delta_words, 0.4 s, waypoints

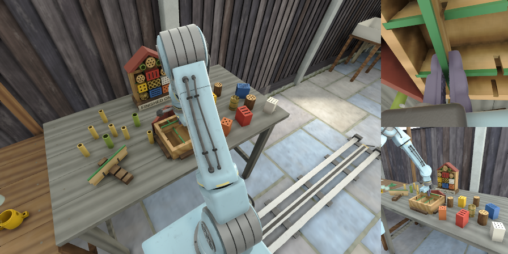R -53 627 614, -8 99 12, 53 14 -84, 5. Base. Camera 716, 0 74 67, 100 0 0

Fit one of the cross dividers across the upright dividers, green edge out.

R right 2 down 4 near 3 tipaway 0 close 5
